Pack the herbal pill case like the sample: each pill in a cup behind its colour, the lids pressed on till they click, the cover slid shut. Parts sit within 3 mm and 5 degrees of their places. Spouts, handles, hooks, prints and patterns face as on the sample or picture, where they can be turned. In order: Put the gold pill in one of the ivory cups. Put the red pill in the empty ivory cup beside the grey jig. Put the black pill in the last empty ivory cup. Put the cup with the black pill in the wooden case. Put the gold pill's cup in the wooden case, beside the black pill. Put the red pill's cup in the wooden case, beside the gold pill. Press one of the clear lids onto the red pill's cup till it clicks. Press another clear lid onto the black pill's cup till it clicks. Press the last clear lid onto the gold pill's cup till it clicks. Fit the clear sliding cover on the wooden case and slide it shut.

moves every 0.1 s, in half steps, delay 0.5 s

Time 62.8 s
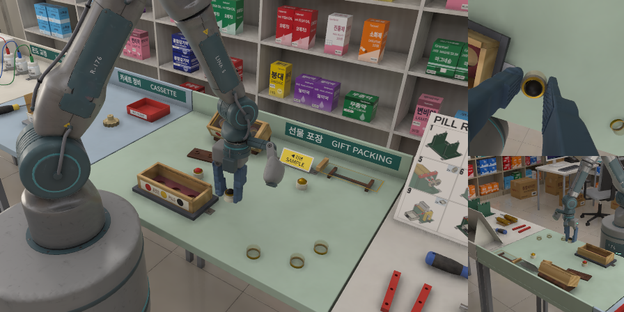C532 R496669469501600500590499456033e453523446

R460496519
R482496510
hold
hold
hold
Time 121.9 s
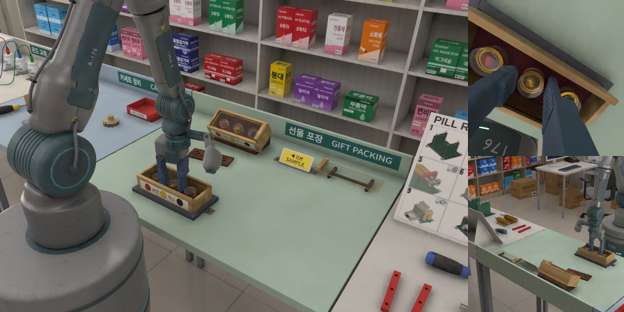C532 R459677490501600501594500465040e439524463

R504434500
R512422503500498500482
R531424511500494500500
R549438518500488500500
R562460523500476500500
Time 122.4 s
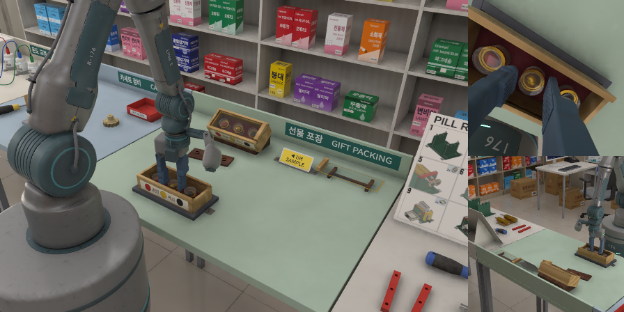C532 R459675490501600501594500465040e438523462

R565478524500466500500
R562490521499460498500
R554496518501458497500
R548498516501456497500
R546498515501458497500
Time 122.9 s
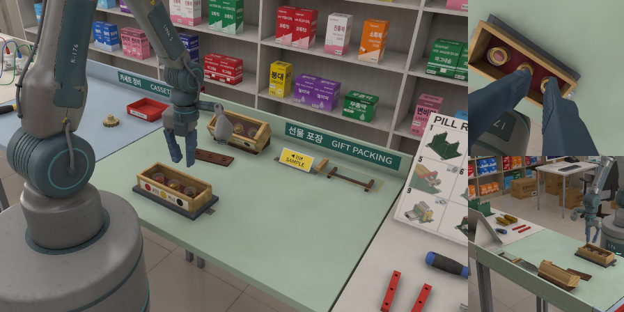C532 R467657493501600501596500472022e430516449

R545498518501458497500
R545498518501458497500
R546498515501458497500
R545498513501458497500
R544498516501458497500
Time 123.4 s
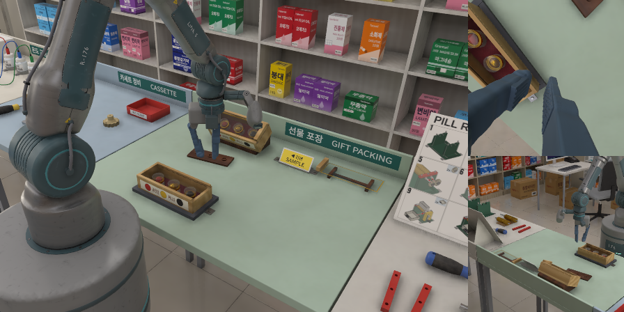C532 R482655498501600501599499511022e437519453

R542498516501458497500
R544498516501458497500
R544496516501460497500
R544496516501460497500
R542498516501458497500
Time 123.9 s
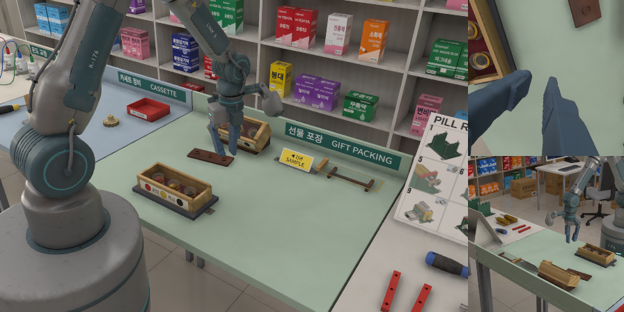C532 R495655503502600502587498549022e444523456

R541498515501458497500
R541498515501458497500
R544498516501458497500
R544498516501458497500
R541498515501458497500
